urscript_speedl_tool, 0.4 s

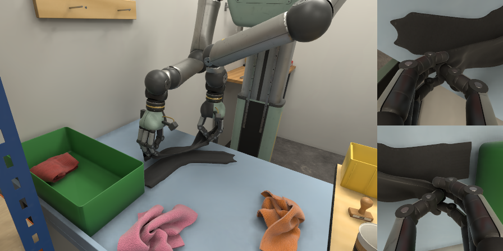R -103 428 666, -7 99 -11, -56 -13 -81, 0, tips 0 -3 142, 23 -2 143, 0 13 148, -23 -1 143. L 106 426 788, 0 100 0, -100 0 -2, 0, tips 0 8 143, 23 3 143, 0 -10 148, -23 2 144. Base. Camera 506, 2 44 90, 100 -5 0

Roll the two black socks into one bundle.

speedl(in_tool([0.041, 0.013, 0.051, 0.09, 0.00, -0.01]), a=5) # right
rq_move(254) # right
set_thumb([0.000, 0.000, 0.000]) # right
set_index([0.000, 0.000, 0.000]) # right
set_middle([0.000, 0.000, 0.000]) # right
set_ring([0.000, 0.000, 0.000]) # right
speedl(in_tool([0.046, -0.016, 0.049, 0.00, 0.00, 0.00]), a=5) # left
rq_move(255) # left
set_thumb([0.000, 0.000, 0.000]) # left
set_index([0.000, 0.000, 0.000]) # left
set_middle([0.000, 0.000, 0.000]) # left
set_ring([0.000, 0.000, 0.000]) # left
set_base([0.000, 0.000, 0.000])
